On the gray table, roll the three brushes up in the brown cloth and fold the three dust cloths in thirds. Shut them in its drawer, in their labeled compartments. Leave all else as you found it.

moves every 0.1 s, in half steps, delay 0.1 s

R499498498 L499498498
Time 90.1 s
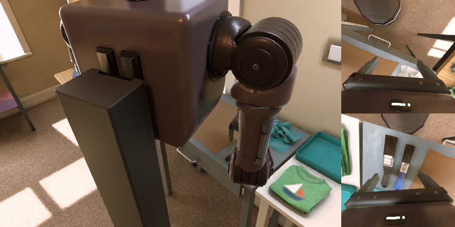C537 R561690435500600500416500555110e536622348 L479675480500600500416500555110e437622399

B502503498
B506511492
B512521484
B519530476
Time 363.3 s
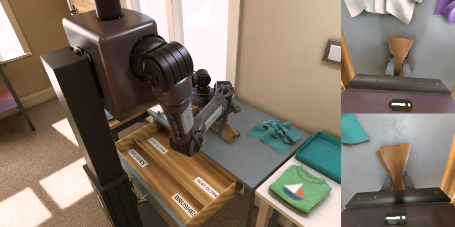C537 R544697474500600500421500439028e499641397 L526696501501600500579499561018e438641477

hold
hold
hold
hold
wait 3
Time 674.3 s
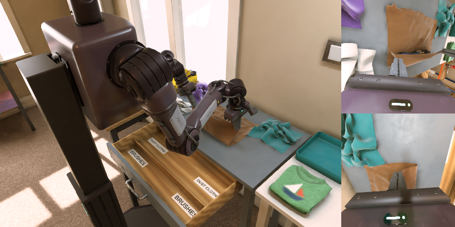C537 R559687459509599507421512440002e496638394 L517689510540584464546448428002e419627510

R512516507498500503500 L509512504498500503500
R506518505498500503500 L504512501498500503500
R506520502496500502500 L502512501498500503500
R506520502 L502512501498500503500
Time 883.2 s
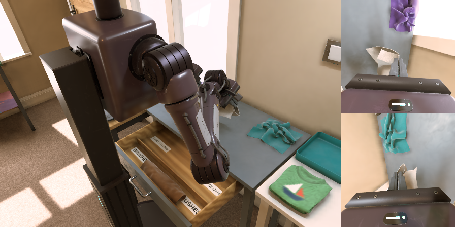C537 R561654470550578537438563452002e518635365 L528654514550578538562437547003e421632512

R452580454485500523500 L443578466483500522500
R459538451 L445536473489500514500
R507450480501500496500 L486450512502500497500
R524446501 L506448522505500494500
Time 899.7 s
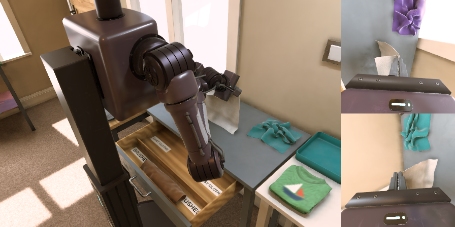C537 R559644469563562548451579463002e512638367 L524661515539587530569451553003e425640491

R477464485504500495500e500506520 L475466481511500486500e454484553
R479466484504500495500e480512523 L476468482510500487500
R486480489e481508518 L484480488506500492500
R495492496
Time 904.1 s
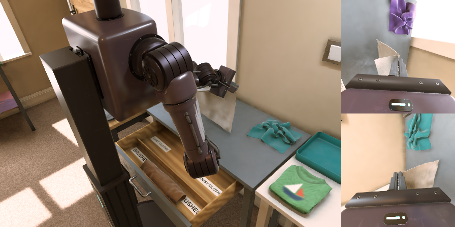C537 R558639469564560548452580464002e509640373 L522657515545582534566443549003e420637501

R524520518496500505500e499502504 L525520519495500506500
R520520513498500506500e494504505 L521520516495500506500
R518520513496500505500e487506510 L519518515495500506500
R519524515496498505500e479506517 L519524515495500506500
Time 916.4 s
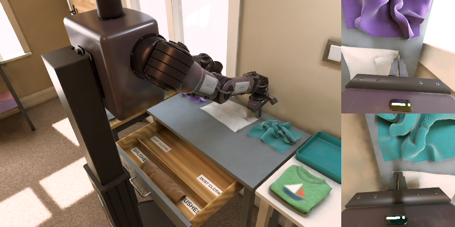C537 R594703496512599509421516441000e529613430 L555701539519597515577476558003e464619511

R496496495
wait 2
R495496494
R495498494
hold
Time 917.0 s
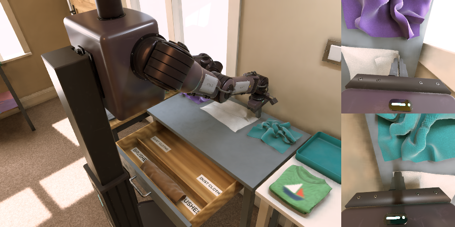C537 R594703496512599509421516440000e529613430 L555701539519597515577476558003e464619511

R496498495
hold
hold
hold
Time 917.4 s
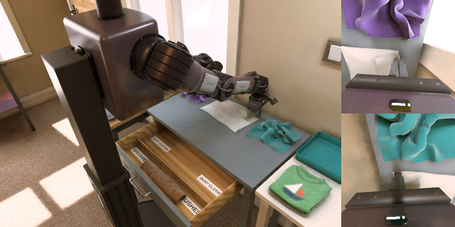C537 R594703496512599509421516440000e530612430 L555701539519597515577476558003e464619511

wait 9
R490498490
R481498483498500503500
R471498478495500506500
R470500477494500508500
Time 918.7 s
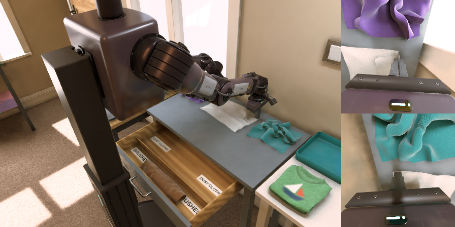C537 R592703494511599508421514440000e528615429 L555701539519597515577476558003e464619511

R472500481495500506500
R476500482494500505500
R479500484494500505500
R479500484496500505500
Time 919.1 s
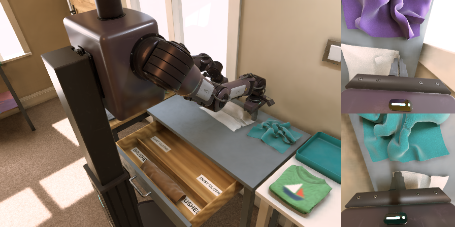C537 R587703491506600504420507440000e524620427 L555701540519597515577476558003e464619511

R479500484496500505500
R479500484496500505500
R484500488498500503500
R492500491
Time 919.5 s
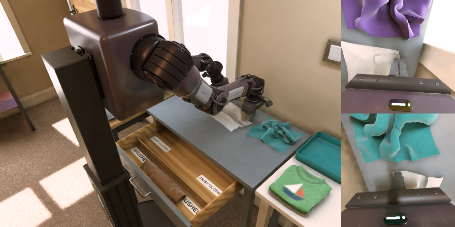C537 R583703489503600502420503440000e522623425 L555701539519597515577476558003e464619511

R496500495499500502500
hold
hold
hold
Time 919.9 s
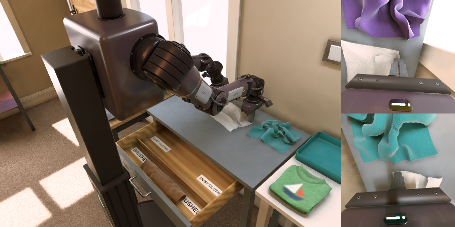C537 R583704489502600501420502440000e522622425 L555701540519597515577476558003e464619511

R498484496499500502500
R500472497498500503500
R501478498
hold
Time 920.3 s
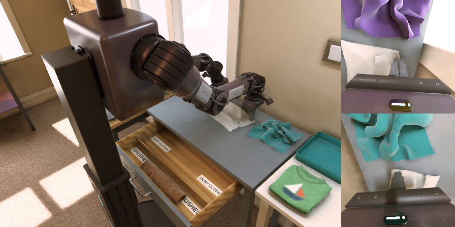C537 R583700489500600500420500440000e523622425 L555701539519597515577476558003e464619511

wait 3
R497496498
R496496495
R496496495
hold
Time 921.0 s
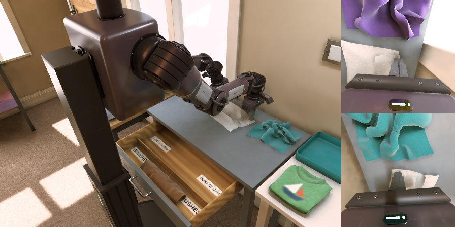C537 R583700488500600500420500440000e522622425 L555701539519597515577476558003e464619511

hold
hold
R502494501499500504530
R505490504498500506500
R506490505498500503500
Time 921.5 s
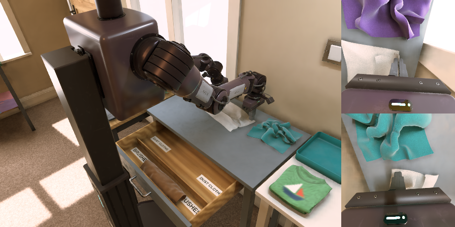C537 R584699489498600499420498440000e524620426 L555701539519597515577476558003e464619511

R503496502498500503500
hold
hold
hold
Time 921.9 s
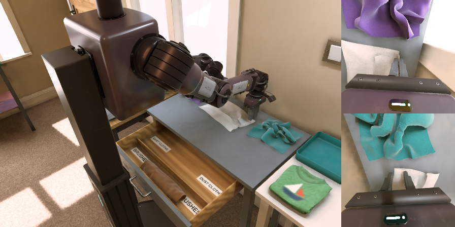C537 R585699490496600498420496440030e527617428 L555701540519597515577476558003e464619511

hold
hold
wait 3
R496496495
hold
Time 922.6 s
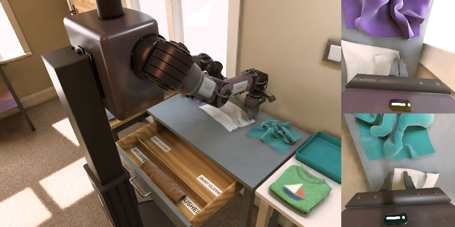C537 R585699490497600498420496440030e526617428 L555701540519597515577476558003e464619511

hold
hold
R498504496
R500512497499502502500
R501514498
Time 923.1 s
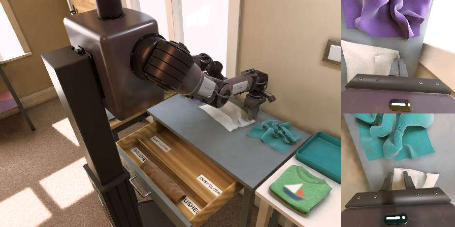C537 R585700490497600498420496440030e527617428 L555701539519597515577476558003e464619511

R501512498
hold
R495496494500500500500
R493496492
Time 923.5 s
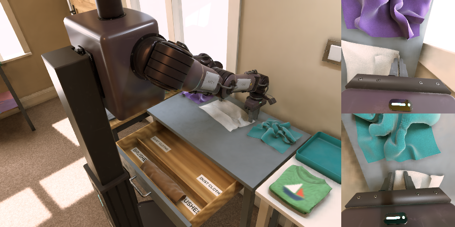C537 R586703491496600497420495440030e531610432 L555701540519597515577476558003e464619511

hold
hold
hold
R495494494
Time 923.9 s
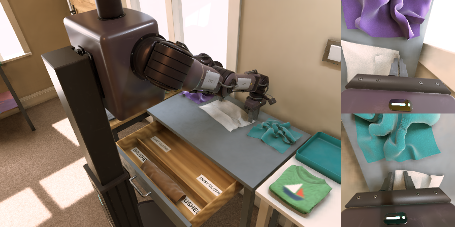C537 R586703490496600497420495440030e532609432 L555701540519597515577476558003e464619511

hold
R495496494
R495498494
hold
hold
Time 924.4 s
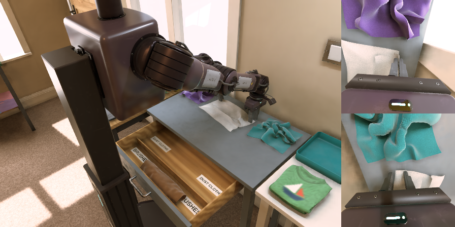C537 R586703491496600497420495440030e533607433 L555701539519597515577476558003e464619511

R493496492
hold
hold
R493496492
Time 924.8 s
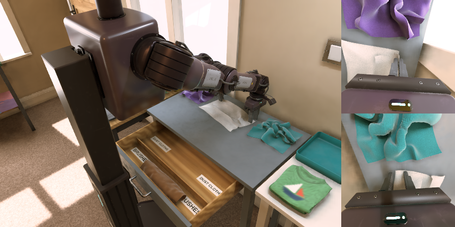C537 R586704491496600497420495440030e533606433 L555701539519597515577476558003e464619511

hold
hold
hold
R493496492500500500497
hold
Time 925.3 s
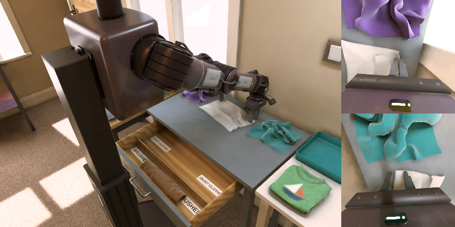C537 R586704491496600497420495440030e533606433 L555701539519597515577476558003e464619511

hold
R493494492500500500496
hold
R495494494500500500497
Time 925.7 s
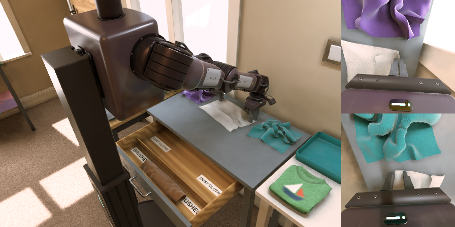C537 R586704490495600497420494440026e534605433 L555701539519597515577476558003e464619511

hold
R495496494501500498497
R493496492
R493496492500500500497
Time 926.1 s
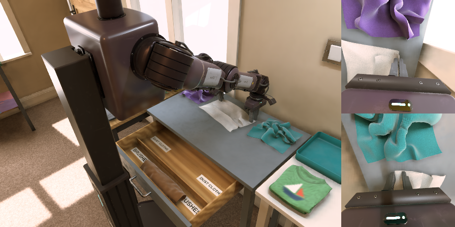C537 R586704491496600497420495440020e534606433 L555701539519597515577476558003e464619511

R493496492
R493494492500500500497
hold
R493496492500500500497
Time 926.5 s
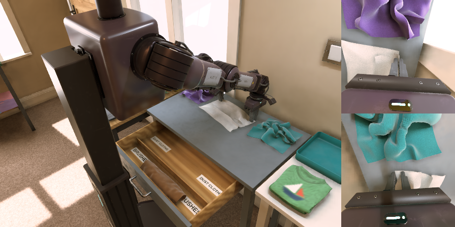C537 R586704491495600497420494440015e534605433 L555701540519597515577476558003e464619511

hold
R494498491500500500497
hold
R493498492500500500497
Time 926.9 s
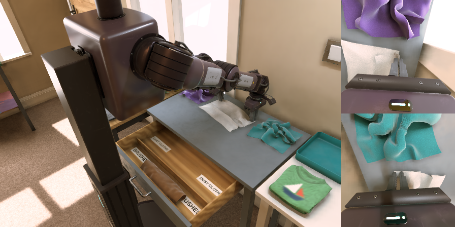C537 R586704491496600497420494440008e534604433 L555701539519597515577476558003e464619511

hold
hold
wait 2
R496496492
hold
